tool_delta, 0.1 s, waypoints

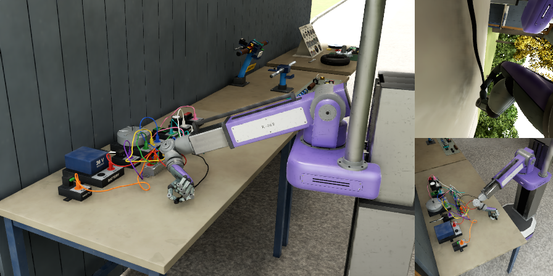R -98 778 1365, -35 54 -76, 89 -6 -45, 0, tips 17 35 104, 19 60 104, 7 33 75, -8 29 68, -17 31 60. Base. Camera 805, 0 37 93, 100 -1 0

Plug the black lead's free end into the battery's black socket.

R491504491500500500500t501510495i502492496m500500497r500500496l501500499 B500500500
